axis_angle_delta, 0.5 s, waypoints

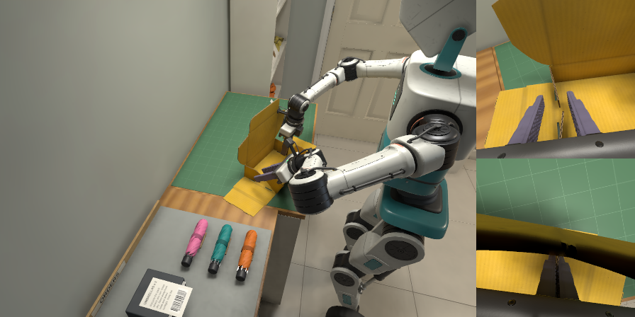R 481 -66 16, 11 -2 -99, -15 -99 0, 2. L 498 154 56, 73 -11 -68, -16 -99 0, 44. Base. Camera 215 923 851, 34 -67 -66, -89 -46 1

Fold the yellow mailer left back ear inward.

right position: -0.1 0.0 -0.9; rotation: -0.14 0.82 0.55 0.8; gripper: 0.4
left position: 0.0 0.0 0.1; rotation: -0.16 -0.96 -0.24 2.5; gripper: 3.7
base: 0.0 0.0 0.0
